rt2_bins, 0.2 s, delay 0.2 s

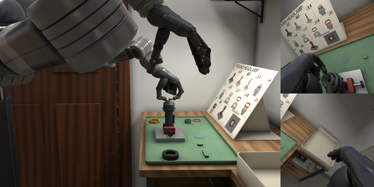R 433 -130 316, 0 0 -100, 100 0 0, 96, tips 15 -12 123, 21 106 124, 4 106 125, -13 107 122, -28 104 102. L 459 273 149, -2 -1 -100, -94 -35 2, 17, tips 17 -24 107, 18 -68 108, 6 -45 63, -11 -42 56, -22 -41 51. Base. Camera 357 -712 372, -1 98 -19, 100 1 -2

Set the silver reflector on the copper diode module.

0 128 128 128 128 128 128 0 128 128 128 128 128 128 128 128 128 128 128 128 128 128 128 128 128 126 128 128 128 220 128 131 129 127 125 129 128 128 128 128 128 128 128 128 128 128 128 128
